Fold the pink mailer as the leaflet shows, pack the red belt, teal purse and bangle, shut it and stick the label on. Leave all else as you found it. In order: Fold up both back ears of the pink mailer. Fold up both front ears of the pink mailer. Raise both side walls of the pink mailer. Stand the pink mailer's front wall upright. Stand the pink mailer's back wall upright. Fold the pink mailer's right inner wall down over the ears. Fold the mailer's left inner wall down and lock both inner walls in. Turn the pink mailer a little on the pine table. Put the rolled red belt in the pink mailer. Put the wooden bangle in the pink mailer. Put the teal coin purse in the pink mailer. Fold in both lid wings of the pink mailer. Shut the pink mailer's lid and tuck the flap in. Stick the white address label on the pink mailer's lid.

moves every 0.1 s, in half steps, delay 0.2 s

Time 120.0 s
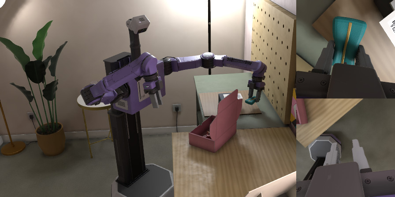C525 R497682617515598490450499413028e416668636 L650751751486598490440500580044e585692798

hold
L501500498500500500497
hold
hold
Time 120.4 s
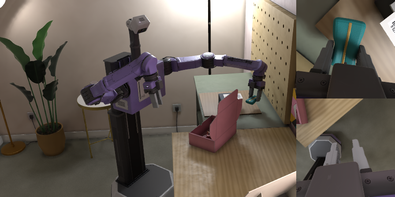C525 R497681618515598490450499413028e416668636 L651750751486598490440500580048e585692797

hold
L494474481
L485452460
L459438433
L431446416500498500500
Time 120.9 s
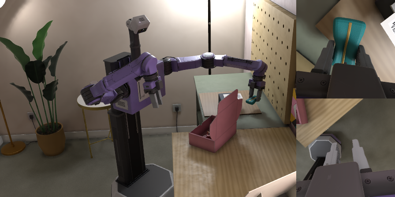C525 R497681618515598490450499413028e416668636 L651750751486598490440500580045e585692796

L403464407
L384482407e497480531
L373496407499496502500e497486525
L369500405e498490512
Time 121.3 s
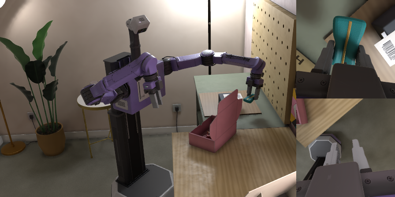C525 R496682618515598490450499413028e416668636 L642741738487599490439500580045e584687797

L368502403e498486495
L369502401499498502500e499488480
L371504395e497484463
L376504393500496500500e499490446
